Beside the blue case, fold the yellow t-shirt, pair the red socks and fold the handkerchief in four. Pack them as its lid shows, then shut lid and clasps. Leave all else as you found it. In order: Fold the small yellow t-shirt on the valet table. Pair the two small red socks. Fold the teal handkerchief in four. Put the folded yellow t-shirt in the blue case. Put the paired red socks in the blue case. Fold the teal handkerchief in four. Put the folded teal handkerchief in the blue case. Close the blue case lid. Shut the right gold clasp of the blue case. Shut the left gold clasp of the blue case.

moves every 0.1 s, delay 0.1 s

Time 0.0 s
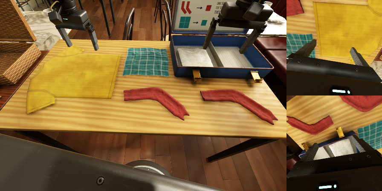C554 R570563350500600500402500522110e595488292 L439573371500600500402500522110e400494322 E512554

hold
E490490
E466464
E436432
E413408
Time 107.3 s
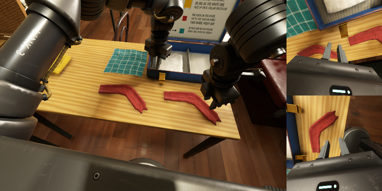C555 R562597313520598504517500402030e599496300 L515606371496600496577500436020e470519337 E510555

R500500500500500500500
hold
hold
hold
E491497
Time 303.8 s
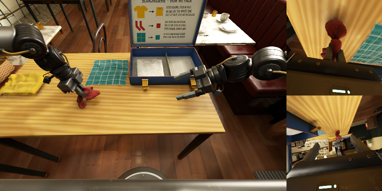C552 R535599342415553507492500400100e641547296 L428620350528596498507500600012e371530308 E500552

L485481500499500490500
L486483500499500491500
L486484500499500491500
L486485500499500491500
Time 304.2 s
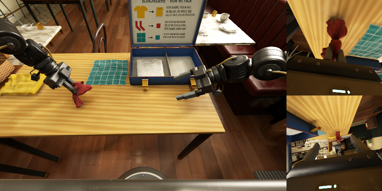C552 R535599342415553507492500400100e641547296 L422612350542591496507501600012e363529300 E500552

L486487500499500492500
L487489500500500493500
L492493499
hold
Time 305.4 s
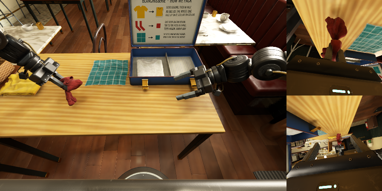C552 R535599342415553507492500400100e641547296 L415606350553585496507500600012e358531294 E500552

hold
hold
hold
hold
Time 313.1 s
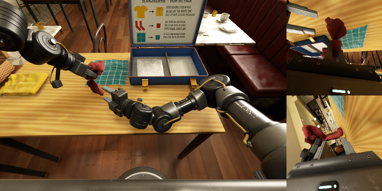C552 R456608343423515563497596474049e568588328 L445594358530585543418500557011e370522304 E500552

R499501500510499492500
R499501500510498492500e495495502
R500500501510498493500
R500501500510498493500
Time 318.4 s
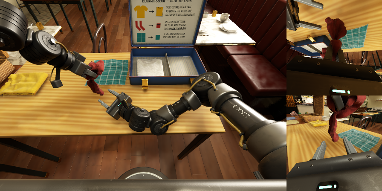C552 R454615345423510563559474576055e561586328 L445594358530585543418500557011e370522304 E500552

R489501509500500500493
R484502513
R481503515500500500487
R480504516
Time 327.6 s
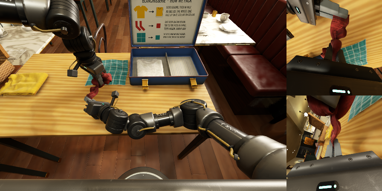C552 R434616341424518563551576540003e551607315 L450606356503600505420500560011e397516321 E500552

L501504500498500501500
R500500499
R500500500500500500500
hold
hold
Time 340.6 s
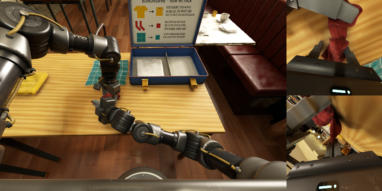C552 R440624341426528561481579441003e553630291 L454638354484597480423500564068e425537335 E500552

L501492502
L503484504500500500504
L503478504
L502474503
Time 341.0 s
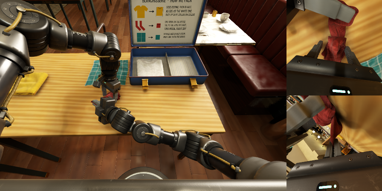C552 R440624341426528561481579441003e553630291 L455634354484597480423500564072e426535334 E500552

L498470501501500499500
L495466500503500497500
L490464500506500495500
L487463500508500493500e462470483
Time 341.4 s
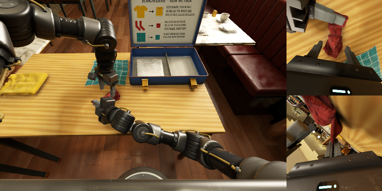C552 R440624341426528561481579441003e553630291 L454621355486598483423500564072e422527332 E500552

L483464499509500492500
L480465498510500492500
L475467497512500490500
L472470497512500490500
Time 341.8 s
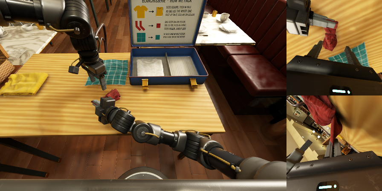C552 R440624341426528561481579441003e553630291 L446606355497600497423500564072e404516324 E500552

L480481497508500493500
L493492499
hold
hold
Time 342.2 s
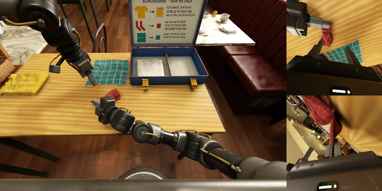C552 R440624341426528561481579441003e554630291 L440599354506600507423501564072e388513315 E500552

hold
hold
L498500499
hold
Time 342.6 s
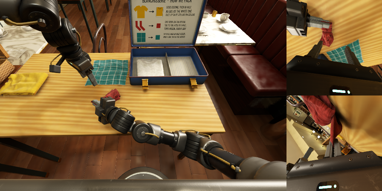C552 R440624341426528561481579441003e554630291 L440599354506600506423500564072e389513315 E500552

hold
hold
hold
Re503494509
Re508483525 L500500500
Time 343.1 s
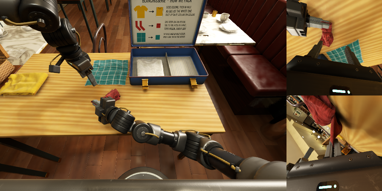C552 R440624341426528561481579441003e553630291 L440599354506600506423500564072e388513315 E500552

R500499500e511473538
Re509468541
R500500500e506465539
Re502462536
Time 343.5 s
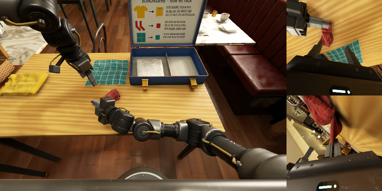C552 R440624341426527561481579442003e557621304 L440600354506600506423500564072e388513315 E500552

Re499460534
Re495458531
Re492457528
Re489456525
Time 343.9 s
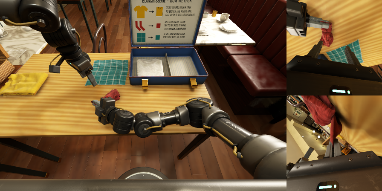C552 R440624341426527561481579442003e556605318 L440600354506600506423500564072e388513315 E500552

Re485455522
Re482455518
Re483460513
hold
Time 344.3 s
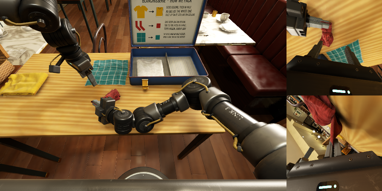C552 R440624341426527561481579442003e551586327 L440600354506600506423500564072e388513315 E500552

hold
hold
R501500500
hold
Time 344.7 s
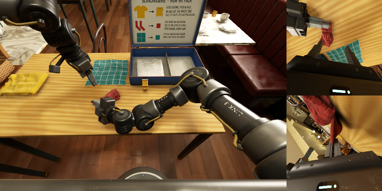C552 R440624341426528561481579441003e548581329 L440600354506600506423500564072e388513315 E500552

R501499500497501502500e502501500
R503498501491502506500
R505497503487503509500
R506497504486503511500e515510499
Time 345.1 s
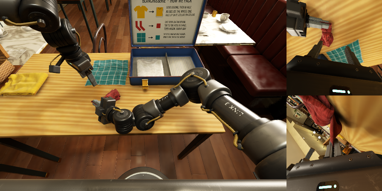C552 R441624341426528561477575438003e550582329 L440600354506600506423501564072e388513315 E500552

R505497503486504511500
R504497502486504510500
R504497503486504510500
R504498504486504511500
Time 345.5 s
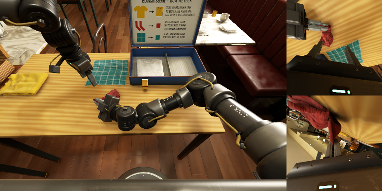C552 R443622343425529559463556426003e556586328 L440600354506600506423501564072e388513315 E500552

R504498505486504511500
R504498504487504510500e509509497
R504498504487505510500e508508497
R503498504486505510500
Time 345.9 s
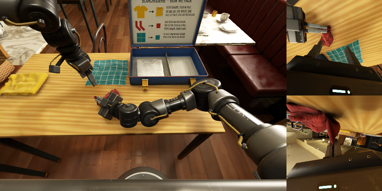C552 R444622345424529558452534419003e561591326 L440600354506600506423500564072e388513315 E500552

R503498505486505511500
R504499505486505511500
R504499505486506511500
R503499505487506510500
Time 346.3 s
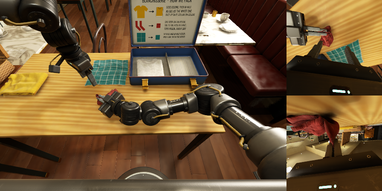C552 R446621347424529558442509419003e564596324 L440599354506600506423500564072e388513315 E500552

R502499505490505508500
R501500503495502504500
hold
hold
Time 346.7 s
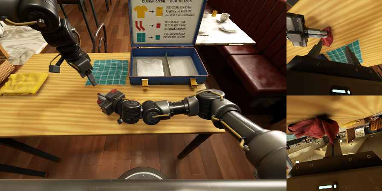C552 R447621348424529558437491423003e566600322 L440599354506600506423500564072e388513315 E500552

hold
Re498489506
Re495476513
Re492466517
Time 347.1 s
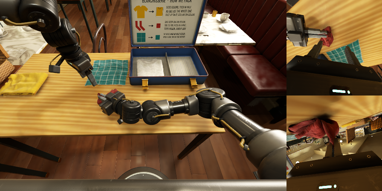C552 R447621348424529558437491422003e565599322 L440600354506600506423500564072e388513315 E500552

Re490464517
Re487463515
Re486464513
hold
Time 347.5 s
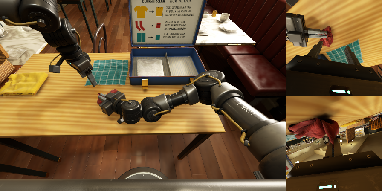C552 R447621348424528558437491422003e560580330 L440600354506600506423500564072e388513315 E500552

hold
hold
hold
hold
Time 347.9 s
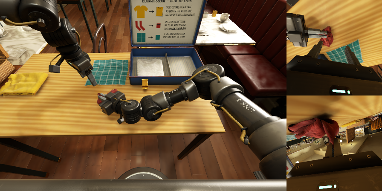C552 R447621348424529558437491423003e559579331 L440599354506600506423500564072e388513315 E500552

R500500501496501502500
R501500502493502504500e503503499
R502500503492503505500
R502500503492503506500
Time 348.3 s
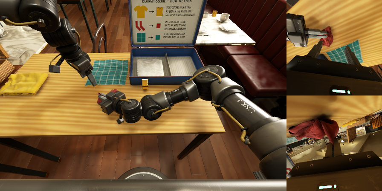C552 R447621349424530558436484424003e560580330 L440600354506600506423500564072e388513315 E500552

R502501503492503506500
R502501503492503505500
R502501503492503505500
R502501503492503506500e504504499
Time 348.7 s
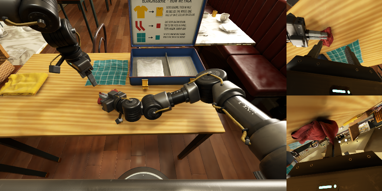C552 R448621350424530558435471430003e562583330 L440600354506600506423500564072e388513315 E500552

R503501504489504508500
R503502505487505509500
R503502505485506510500
R503503505485506510500
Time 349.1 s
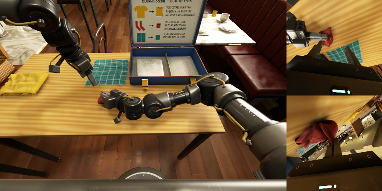C552 R449622352424531558435453440003e565586328 L440600354506600506423500564072e388513315 E500552

R504503506485506510500e506511495
R504504506485506509500e506510495
R503503505486506509500e505510495
R504504504486506509500e505511495
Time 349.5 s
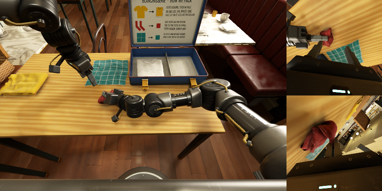C552 R450623355425533557439433459003e568591326 L440600354506600506423500564072e388513315 E500552

R504504504486506509500e505510495
R504504505486506509500
R503503504487506509500
R503504503488505508500
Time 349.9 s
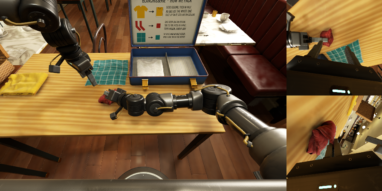C552 R452625356426535557446419479003e570595324 L440600354506600506423500564072e388513315 E500552

R502504504488505507500
R502504504489505507500
R502503503489505507500e501506496
R503503503489505506500
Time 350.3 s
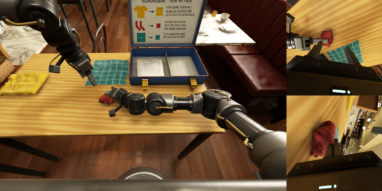C552 R453627358426536557454411497003e571600321 L440600354506600506423500564072e388513315 E500552

R503502503489505506500
R502503502491504506500
R501502501494503504500
hold
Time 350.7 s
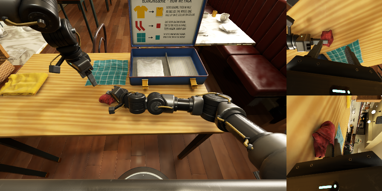C552 R454628359426538556462408512003e571603320 L440600354506600506423500564072e388513315 E500552

hold
hold
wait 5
R501500502
R502500505501500500500
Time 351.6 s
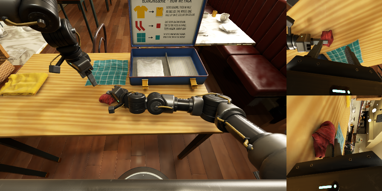C552 R454628359427538556463408514003e571603319 L440600354506600506423500564072e388513315 E500552

R503500506
R502499505500500500507
R502498504
R502497504
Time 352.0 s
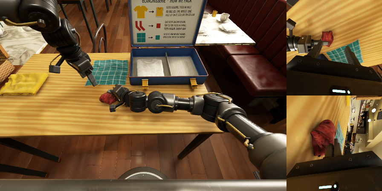C552 R454628361427538557463408513006e572603319 L440600354506600506423500564072e388513315 E500552

R504498505
R505498507e504494504
R507498509
R509498510
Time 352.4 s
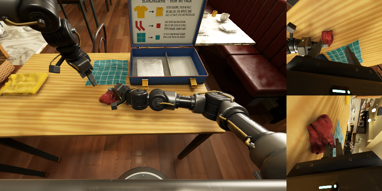C552 R456627364427538557463408513010e573601320 L440600354506600506423500564072e388513315 E500552

R512497508
R516495506501500500504
R520490500
R525485494500500500514e526490501
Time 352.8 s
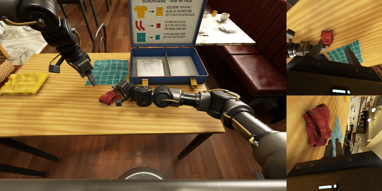C552 R462625367427537557463408512010e577599321 L440600354506600506423500564072e388513315 E500552

R527479486e529486501
R526477482
R516483486
R506493495
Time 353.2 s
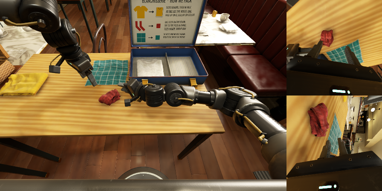C552 R472617361427537557463408513024e588595321 L440600354506600506423500564072e388513315 E500552

hold
hold
hold
hold
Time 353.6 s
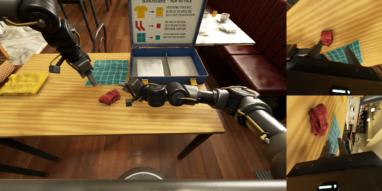C552 R473617361427537557463408513024e590595320 L440600354506600506423501564072e388513315 E500552

R508491497502493496500 L503500500500501500500
R516483495504487491500 L506500501500503500497
R521479496505485489500 L509500501500504501500
R521480495504485489500 L510499501500504501500
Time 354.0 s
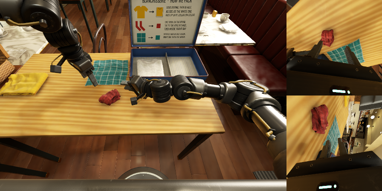C552 R477612359424541550455411505024e594589322 L441600354506600506425500566069e389513315 E500552

R520481495504485489500 L510499501500505500500
R519482496504485489500 L510500502499506500496
R518485496504485489500e513462504 L511500502499506500500
R519486497504485489503e511463503 L512499502500506501500
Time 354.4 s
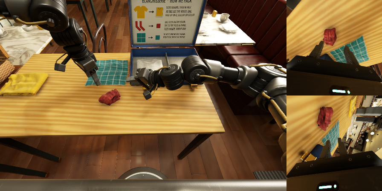C552 R485605357422550536443419488024e602573325 L445600355505600505430500571065e393513317 E500552

R520488497504485489500e510467501 L513499502500506501500
R519490496504486490500 L514499502500507501495
R517492497504486490500 L515499502500507500500
R517496498504486490500 L514500503500508500500
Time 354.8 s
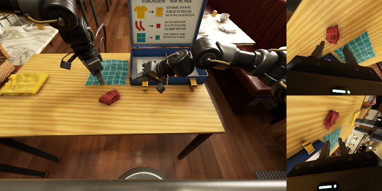C552 R493600356424560523435429471027e606559325 L451600356505600504437500578060e398512320 E500552

R516497499504485490500 L515499503500508501500e516495504
R516499499505486490500 L515499503500508501495e518495504
R516499499505486490500 L516499503500508501500
R517500500504486489500 L516500502499508501497
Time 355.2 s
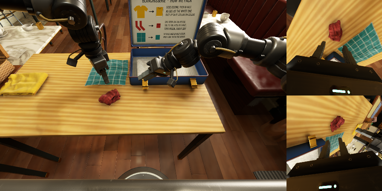C552 R500599355429570512434441453027e607551325 L457599357504600504446499584055e404510322 E500552

R515500502504486490500 L516500502499508501500
R515500503504487490500 L517499503500509500497
R515500503504487490500 L517499503500509500500
R515499503504486490500 L517499503500508501497
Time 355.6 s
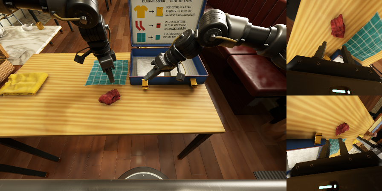C552 R506599356438579504437454437027e605543326 L464599358504600502457499590049e411510324 E500552

R515501503504486490500e488478502 L516499503500508501500
R516500504504487490500 L516499503500508501500
R516500504504487490500 L516499503500508500500
R515499503504487490503 L516500502500508500495
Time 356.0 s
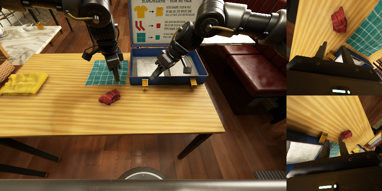C552 R513599358450587497445466423027e601535327 L471599359502600502468499595046e419510325 E500552

R516500503504487490500 L515499502500508501500
R516500503505486490500 L515499502499508501500
R517499503505486490500 L514499503499508501500
R517499503504486490500 L514500503500507500495
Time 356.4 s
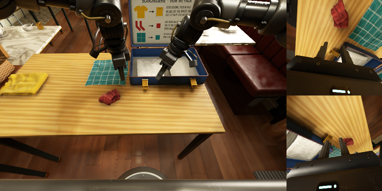C552 R519599359463593495458478412030e596528327 L477598360502600500479500598041e426509326 E500552

R516499503504487490500 L513500502500506500500
R515499503504487490500 L512499502500506501500e515497499
R516499503504487490500 L511499502500506501500e516496499
R517499504504487490500 L511499502500506501497
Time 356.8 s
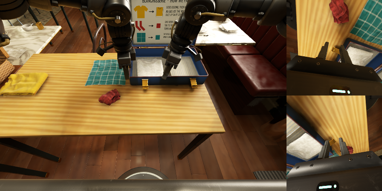C552 R526599360478597494473488404030e591521327 L483598361501600500488500599036e433509327 E500552

R517499504505486490500 L510500502500505500500
R516499504504486490500 L509500502500505500500
R516498504504486490500e487485496 L508500501500504500500
R516498504504487491500e487483495 L507499501500504500500
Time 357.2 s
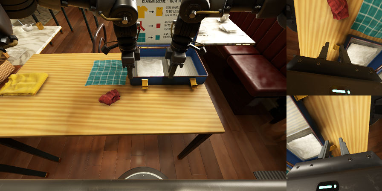C552 R533598362493600497492496400030e586516326 L487598362500600500496500600033e438509326 E500552

R510499502503492494500e492487496 L505499500
hold
R500500500
hold
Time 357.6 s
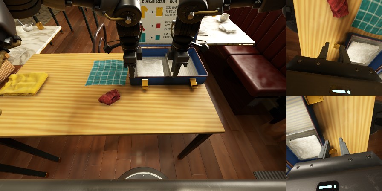C552 R537598363500600500501500400030e583511325 L488598362500600500499500600033e440509326 E500552

hold
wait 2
L501499501
hold
hold
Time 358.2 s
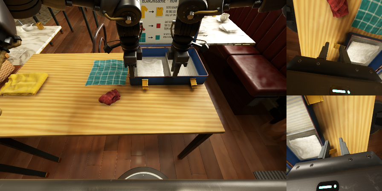C552 R537598363500600500501500400030e583511325 L488598363500600500499500600033e440509326 E500552

hold
L500500499
B500500505
B501500513
B502500523
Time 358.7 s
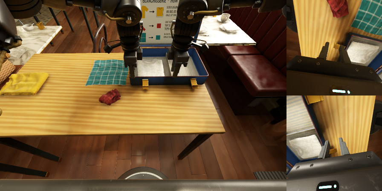C552 R536598363500600500501500400030e583511324 L488598362500600500499500600033e441509327 E500552

R498500500 L498500500 B502500532
B503500540
R498500500 L498500500 B504500549
B504500557
